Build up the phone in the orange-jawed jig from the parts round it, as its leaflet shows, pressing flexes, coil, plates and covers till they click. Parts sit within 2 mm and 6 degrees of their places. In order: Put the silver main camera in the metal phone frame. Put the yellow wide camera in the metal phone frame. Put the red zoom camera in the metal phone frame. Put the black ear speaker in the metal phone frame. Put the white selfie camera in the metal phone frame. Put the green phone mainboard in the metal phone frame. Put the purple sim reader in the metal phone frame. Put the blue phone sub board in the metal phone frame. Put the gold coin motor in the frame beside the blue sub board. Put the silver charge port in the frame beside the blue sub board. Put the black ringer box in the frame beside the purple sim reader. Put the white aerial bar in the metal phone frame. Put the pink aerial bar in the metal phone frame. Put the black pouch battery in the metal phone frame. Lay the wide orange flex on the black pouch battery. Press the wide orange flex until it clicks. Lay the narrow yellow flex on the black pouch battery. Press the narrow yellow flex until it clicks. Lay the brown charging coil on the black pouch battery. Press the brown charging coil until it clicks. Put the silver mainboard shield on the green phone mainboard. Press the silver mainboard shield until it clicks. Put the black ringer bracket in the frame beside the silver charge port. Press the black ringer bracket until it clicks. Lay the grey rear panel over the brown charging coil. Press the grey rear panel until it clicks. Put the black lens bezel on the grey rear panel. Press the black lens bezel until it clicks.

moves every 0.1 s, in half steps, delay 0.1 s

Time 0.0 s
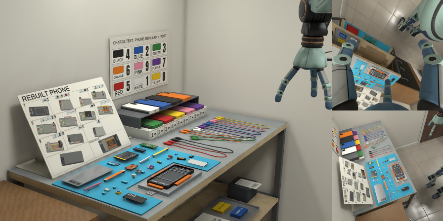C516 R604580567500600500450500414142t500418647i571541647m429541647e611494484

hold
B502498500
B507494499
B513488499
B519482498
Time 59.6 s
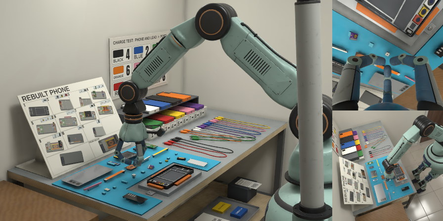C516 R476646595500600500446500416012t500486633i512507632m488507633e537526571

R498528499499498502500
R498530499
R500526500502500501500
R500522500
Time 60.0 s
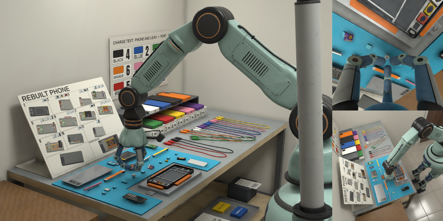C516 R476652595500600500447500415012t500486633i512507632m488507633e535529572

R500520500
R500514500
R500510500
R500506500
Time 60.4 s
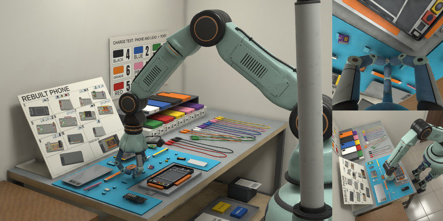C516 R476655595500600500447500415012t500486633i512507632m488507633e534531573

hold
hold
Rt500505500i496498500m504498500
hold
Rt500505500i496498500m505497500
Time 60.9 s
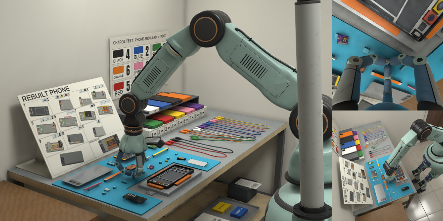C516 R476656595500600500447500415007t500489633i510506633m490506633e534531573

Rt500500499i499500499m501499499
Rt500502498i497498497m503498497
hold
hold
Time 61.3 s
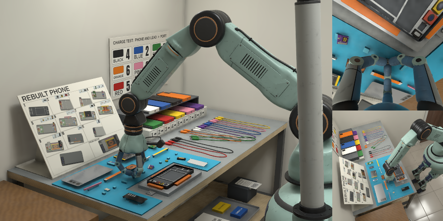C516 R476656595500600500447500415007t500489633i510506633m490506633e534531573

hold
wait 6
R501482498497500500500
R507466495493500502500
R528468479486500501500
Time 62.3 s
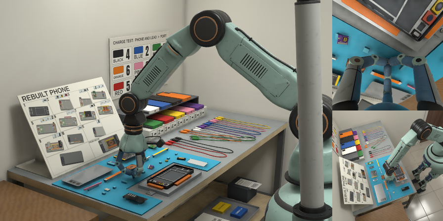C516 R476653595499600498447498415007t500489633i510506633m490506633e536529573

R550478461477500502500
R562490453472500502500
R564498450469500502500
R550506461473500501500
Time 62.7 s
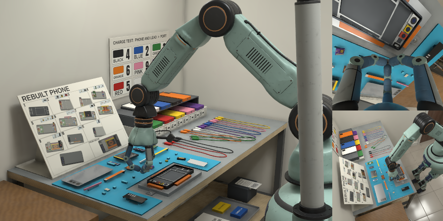C516 R487649586498598482447483417007t500489633i510506633m490506633e543522573

R533510473479500500500
R517510486486500501500
hold
hold
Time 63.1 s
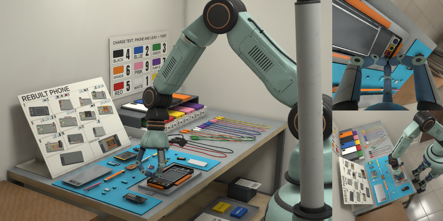C516 R494650580497595469447472420007t500489633i510506633m490506633e544522575

hold
hold
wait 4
R502506501
R502512501501500498500
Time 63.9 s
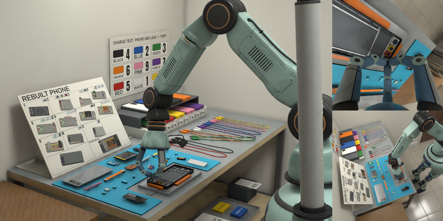C516 R494651581497595469447472420007t500489633i510506633m490506633e543523575

R502514501
R500512500
R500508500
R500506500
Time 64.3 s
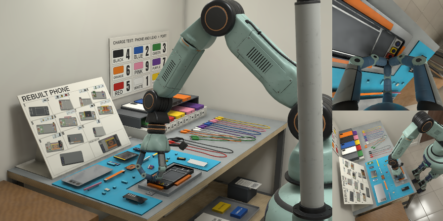C516 R494653581497595469447473420007t500489633i510506633m490506633e542524576

hold
R499502502
hold
R500500503
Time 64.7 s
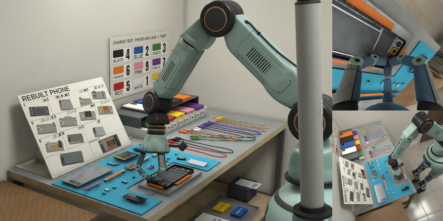C516 R494654581497595469447473420007t500489633i511506633m490506633e542525576

hold
hold
Rt500501499i498498499m502499499
Ri499499500m501500500
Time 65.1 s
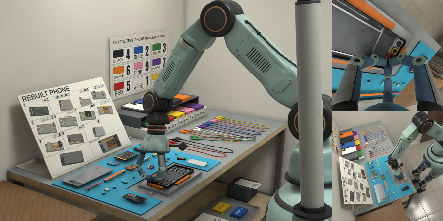C516 R494654581497595469447473420007t500490633i511506633m490506633e542524576

Rt500499500i501501500m499501500
R500498500t500496500i503502500m497502500
R500496500
Rt500497500i501501500m498501500
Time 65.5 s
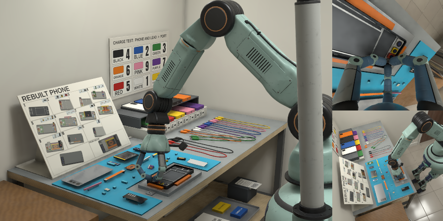C516 R494653581497595469447473420012t500486633i513507633m488507633e542524576

hold
hold
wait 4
R499476507
R497458519501500498500t500494500i505502500m495502500
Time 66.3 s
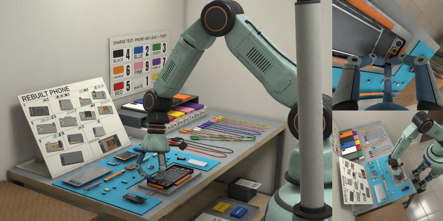C516 R493651582497595469447473420014t500485633i513508633m488508633e543523576

R495466551506500500500t500484501i513507500m486507500
R491486587506500500500m487507500
R488498603507500498500
R488500606511500499500t500498499
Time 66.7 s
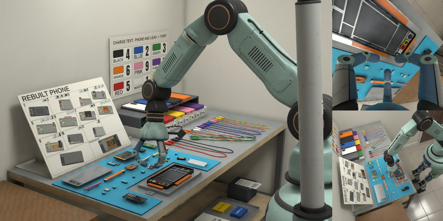C516 R491647598498596473447476419042t500470634i525514633m475514633e544525581

R488500606511500499500
R488500606511500499500t500500499
R488500606514500499500
R489500604514500499500
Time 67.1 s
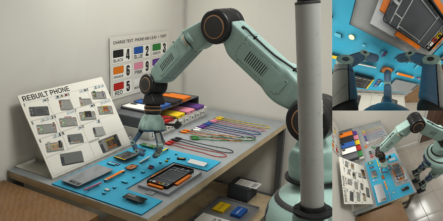C516 R489647622499598481447484417044t500470632i526515633m474515633e543533590

R488500606514500499500
R488500606516500500500
R486500605514500499500
R488500603513500500500
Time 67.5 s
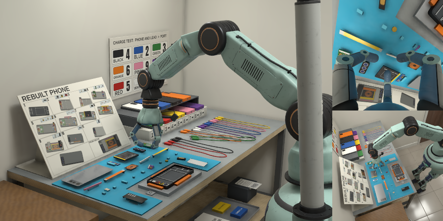C516 R486647645500600491447492416044t500470632i526515633m474515633e542543599

R488502603513500500500
R490502594511500499500
R490502576508500499500
R493500554506500500500
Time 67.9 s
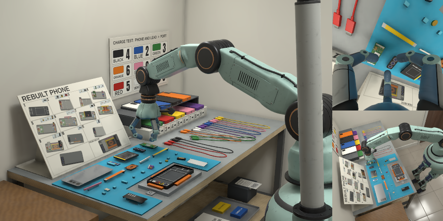C516 R483647666500600498447498415044t500470632i526515633m474515633e541560607

R495500527504500501500
hold
hold
R500500500
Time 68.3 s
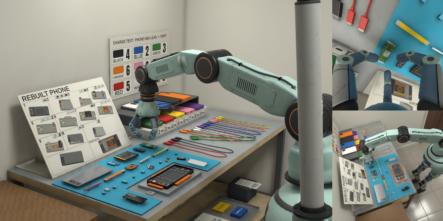C516 R483647670500600500447500415044t500470632i526515633m474515633e541564608

hold
hold
hold
R498514499
R498526499
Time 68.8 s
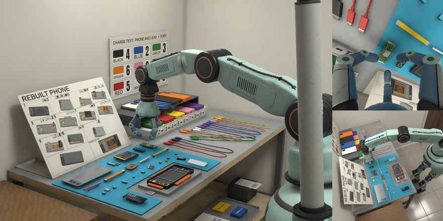C516 R483648670500600500447500415044t500470632i526515633m474515633e541564608

R498530499
R498526499
R498524499
R498520499
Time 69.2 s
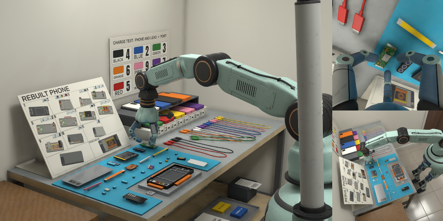C516 R482654669500600500447500415044t500470632i526515633m474515633e540568609

R500516500
R500510500
R500504500
Rt500504500i495497500m505497500
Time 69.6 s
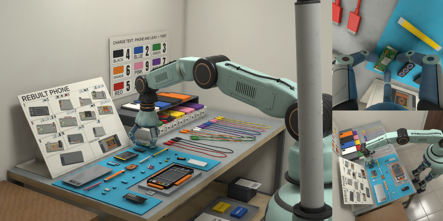C516 R482656669500600500447500415044t500470632i526515633m474515633e540569609

R502500501t500508500
Rt500506500
R500500503t500501500i499499500m504498500
R500500503t500501499i497497498m503497498
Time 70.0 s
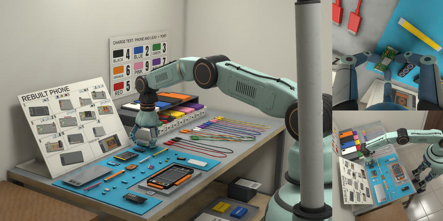C516 R483656670500600500447500415036t500474633i522513633m478513633e540569609

R502500501
Rt500503498i496497498
Rm502498499
Ri498498499
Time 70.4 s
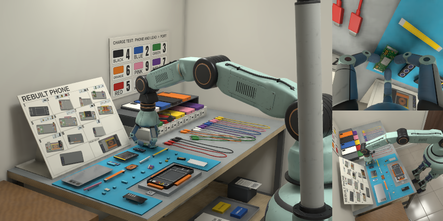C516 R483656670500600500447500415033t500473633i519512632m480513632e540569609

hold
hold
R500482500
R501466493
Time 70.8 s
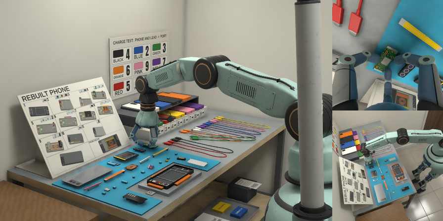C516 R483655670500600500447500415033t500473633i519513632m480513632e540568609

R506466468
R511476438497500500500
R516484414
R517494404497500500500
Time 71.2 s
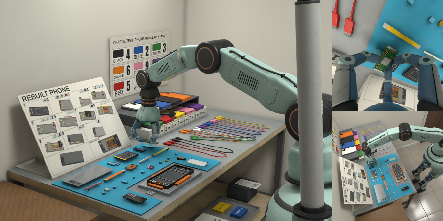C516 R485649658499600499447499415032t500473633i519513632m481513632e541550603

R520498401494500500500
R520500401494500500500
R518500399494500500500
R518500399494500500500
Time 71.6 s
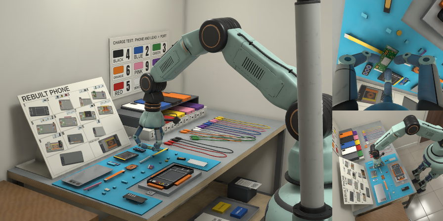C516 R489649636498600496447496416032t500473633i519513632m481513632e543535592

R518500399494500500500
R518500402494498500500
R518500402494498500500
R518500402494500500500
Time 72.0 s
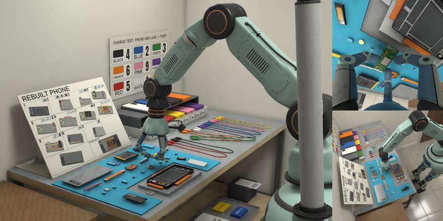C516 R494649614498600493447493415032t500473633i519513632m481513632e546525583

R518500402494500500500
R518500402494500500500
R517500407494500500500
R515500415
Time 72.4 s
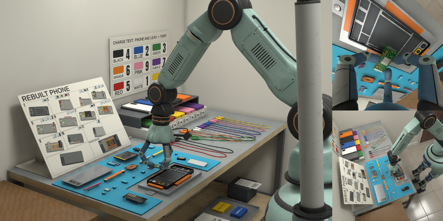C516 R498649592497599490447490416032t500473633i519513632m481513632e547518573

R514504435497500500500
R508510457497500500500
R503508479
hold
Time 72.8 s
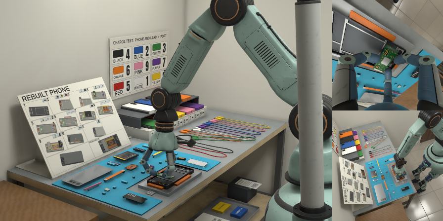C516 R500650582497599489447489416032t500473633i519513632m481513632e547516569

hold
hold
R500500500498500499500
hold
hold
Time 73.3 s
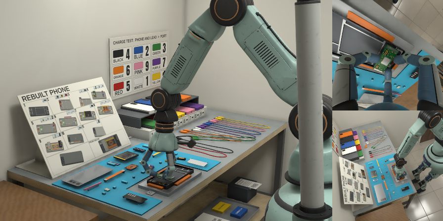C516 R500650582497599488447488416032t500473633i519513632m481513632e547516570

Rt500503499i500497499m500497499
hold
hold
R500506500502500501500
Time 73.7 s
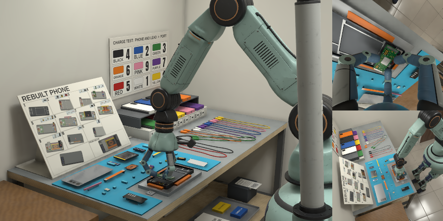C516 R500650582497599488447488416032t500473633i519512632m481512632e547517570

R500514500
R502516501
R500512503
R500510500
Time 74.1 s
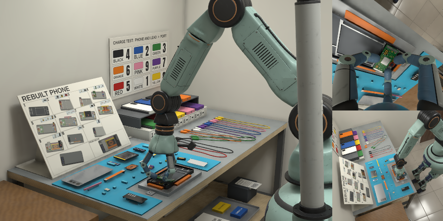C516 R500653582497599489447489416032t500473633i519512632m481512632e546518570

R500506500
R499504502
R497502503
hold
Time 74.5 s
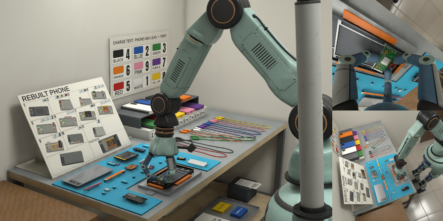C516 R500654582497599489447489416032t500473633i519512632m481512632e545519571

R500502503i499498499m501498499
hold
R500500503
hold
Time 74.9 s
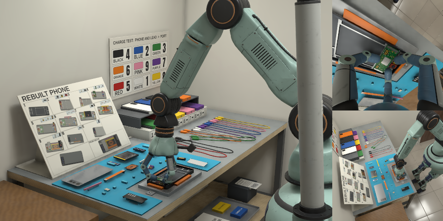C516 R500654582497599489447489416032t500474633i519513632m481513632e545519571

hold
Rt500501500i499499500m500499500
Rt500499500i499500500m500499500
Rt500498500i502501500m498501500
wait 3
Rt500497500i503501500m497501500
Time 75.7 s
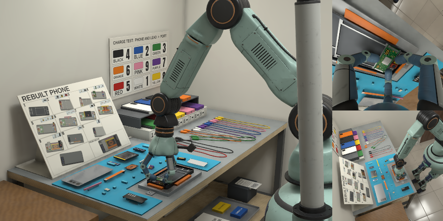C516 R500654583497599489447489416036t500472633i521514632m479514632e545519571

R498500499i503502500
Rt500498500i503501500m497501500
Rm497500501
Rt500501500i502500501
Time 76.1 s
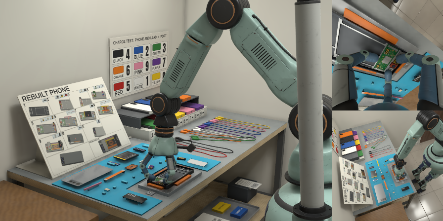C516 R500654582497599489447489416042t500469633i524515632m476515632e545519571

R500496500
Ri501500500
hold
hold
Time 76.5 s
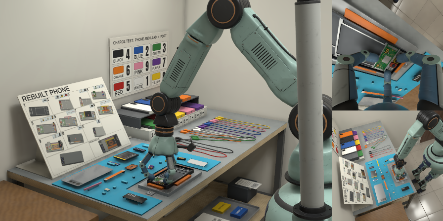C516 R500654582497599489447489416043t500470633i525515632m475515633e546518571

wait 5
R500478503503500500500
R496458510t500507500i495497500m505497500
R487464539504500498500t500502499i499498499m502499499
R475482571505500497500t500506497i493495496m507496496
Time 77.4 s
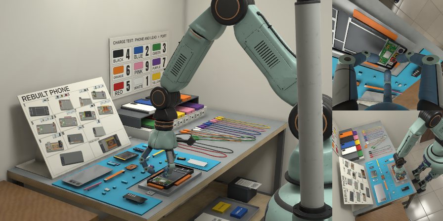C516 R499647586497600491447491416036t500474633i523514632m477513632e548516570

R468494589507500498500t500503500i496498500m504498500
R466498592508500497500
R468498589508500497500t500502501i498499502m502499502
R471500583508502499500t500503501i497498501m503498501
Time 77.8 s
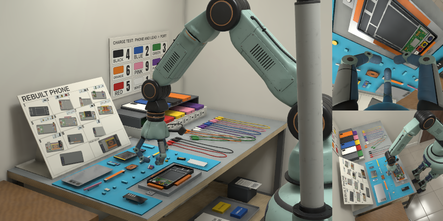C516 R491646606499600496447496415028t500478632i519511632m481511632e545522577

R477500567508502499500t500503500i496498500m503498500
R484500547507500498500t500500499i498499499m502499499
R492500522t500506497i492495495m509495495
Rt500502500i499499500m501499500
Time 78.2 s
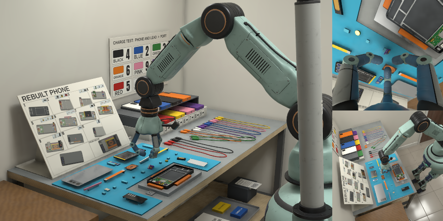C516 R487647617500600500447500416019t500481631i515509631m486509631e543527581

R500500500t500503499i495497498m505497498
Rt500499502i503502503m497502503
Rm497502502
hold
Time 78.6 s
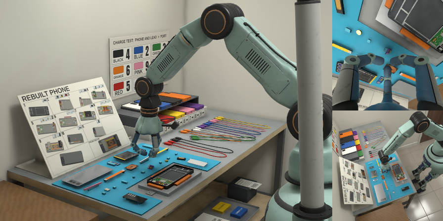C516 R487647617500600500446500416017t500483632i514508632m486508632e543527581

hold
R500514500
R499526502
R499530502
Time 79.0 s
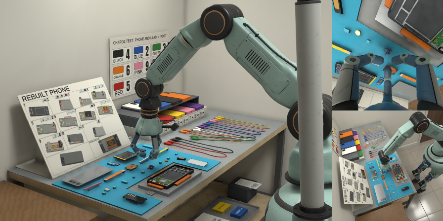C516 R487649617500600500446500416020t500482633i515509633m485509633e542528582

R500528500
R500524500
R500520500
R500516500
